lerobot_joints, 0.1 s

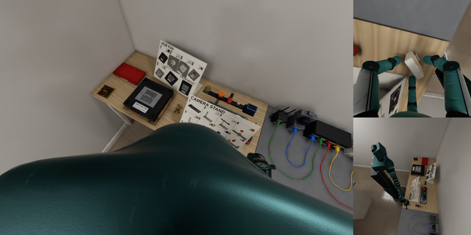R joints 80 12 85 28 -67 133, 200 -405 889, 0 0 -100, -80 60 0, 56, tips 0 -36 152, 32 18 153, -31 18 152. Torso joints 819. Base. Camera 89 10 1691, 40 7 -91, 17 -99 0
{"j1.pos": 80.2, "j2.pos": 11.6, "j3.pos": 84.6, "j4.pos": 28.4, "j5.pos": -67.3, "j6.pos": 132.8, "grip.pos": 38, "thumb_x.pos": 0.0, "thumb_y.pos": -36.2, "thumb_z.pos": 152.3, "index_x.pos": 31.6, "index_y.pos": 18.2, "index_z.pos": 152.6, "middle_x.pos": -31.2, "middle_y.pos": 18.0, "middle_z.pos": 152.5, "t1.pos": 819.3, "forward.pos": 0.0, "left.pos": 0.0, "turn_left.pos": 0.0}

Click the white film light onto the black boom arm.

{"j1.pos": 80.2, "j2.pos": 11.6, "j3.pos": 84.6, "j4.pos": 28.4, "j5.pos": -67.3, "j6.pos": 132.8, "grip.pos": 24, "thumb_x.pos": 0.0, "thumb_y.pos": -23.2, "thumb_z.pos": 152.3, "index_x.pos": 21.6, "index_y.pos": 12.7, "index_z.pos": 153.1, "middle_x.pos": -20.7, "middle_y.pos": 12.0, "middle_z.pos": 152.5, "t1.pos": 819.3, "forward.pos": -0.1, "left.pos": 0.0, "turn_left.pos": 0.0}
